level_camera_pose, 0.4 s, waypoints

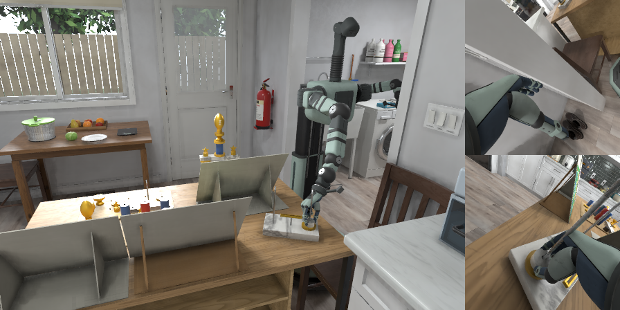R 325 666 1044, 11 93 -35, -95 0 -30, 14, tips 3 25 102, 11 65 106, 5 38 53, -8 36 47. L 1006 458 1767, 1 100 0, 19 0 98, 81, tips 13 10 103, 18 -89 104, 3 -90 105, -11 -90 102. Base. Camera 1507, 0 34 94, 100 -1 0
R581666511511593465405500470014t500500500i500500500m500500500r500500500 L752614692501600500519500598081t500500500i500500500m500500500r500500500 B500500500

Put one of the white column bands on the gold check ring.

R591667504513593465405501469000t512521493i506466489 L752615691501600500519500598081
